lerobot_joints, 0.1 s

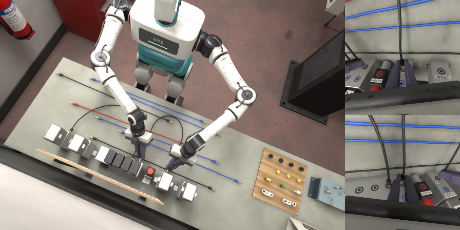R joints 91 -5 -103 57 -102 51 -105, 642 131 61, 48 29 -83, 0 94 33, 12. L joints 98 52 -110 83 -87 46 -146, 642 290 60, 48 -22 -85, 2 97 -24, 12. Torso joints 379. Base. Camera 780 214 1241, -33 -1 -94, -37 92 12
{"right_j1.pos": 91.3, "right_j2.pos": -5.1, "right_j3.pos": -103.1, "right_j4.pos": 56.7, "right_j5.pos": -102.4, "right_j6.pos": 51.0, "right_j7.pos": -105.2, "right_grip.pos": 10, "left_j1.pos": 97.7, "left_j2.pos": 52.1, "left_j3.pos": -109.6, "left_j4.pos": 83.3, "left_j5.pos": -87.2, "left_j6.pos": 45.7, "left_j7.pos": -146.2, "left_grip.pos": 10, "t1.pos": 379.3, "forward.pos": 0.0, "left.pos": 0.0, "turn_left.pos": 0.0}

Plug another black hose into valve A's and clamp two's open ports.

{"right_j1.pos": 90.5, "right_j2.pos": -6.4, "right_j3.pos": -102.5, "right_j4.pos": 52.7, "right_j5.pos": -101.2, "right_j6.pos": 50.7, "right_j7.pos": -108.4, "right_grip.pos": 0, "left_j1.pos": 97.3, "left_j2.pos": 50.2, "left_j3.pos": -109.5, "left_j4.pos": 80.2, "left_j5.pos": -85.6, "left_j6.pos": 45.5, "left_j7.pos": -147.9, "left_grip.pos": 0, "t1.pos": 379.1, "forward.pos": 0.0, "left.pos": 0.0, "turn_left.pos": 0.0}
